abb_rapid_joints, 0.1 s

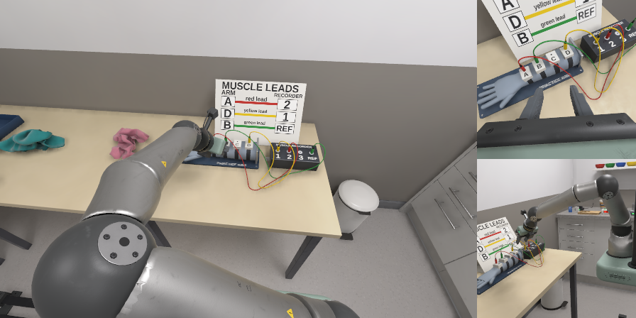R joints -94 49 -73 107 22 30 43, 537 278 209, 63 -24 -74, -36 -93 0, 45. Torso joints 506. Base. Head 6 47. Camera 12 158 717, 68 7 -73, 10 -99 0
MoveAbsJ [-93.5,49.2,-73.4,106.9,22.2,30.0,43.3], vmax, fine, tool0;
g_MoveTo 44.7;
Set_torso [505.7];
Set_base [0.0,0.0,0.0];
Set_head [5.8,47.0];

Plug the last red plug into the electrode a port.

Stop;
